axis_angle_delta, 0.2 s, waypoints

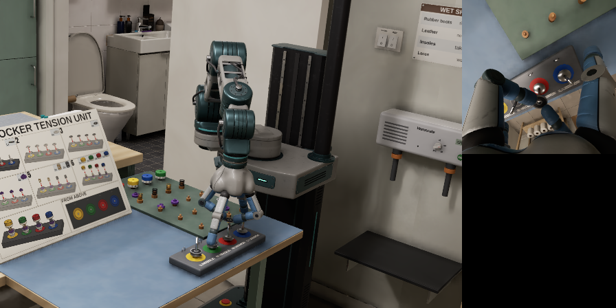R 538 233 63, 0 0 -100, -25 97 0, 17, tips 0 -17 127, 109 0 150, 0 18 128, -109 0 149. Base. Camera 1753 1059 722, -78 -54 -31, -59 80 9

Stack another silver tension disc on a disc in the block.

position: 0.0 0.0 -0.6; rotation: 0.79 0.55 -0.26 0.4; gripper: 0.2; thumb: 0.0 0.1 -0.1; index: 0.0 0.0 0.0; middle: 0.0 -0.3 -0.2; ring: 0.0 0.0 0.0
base: 0.0 0.0 0.0
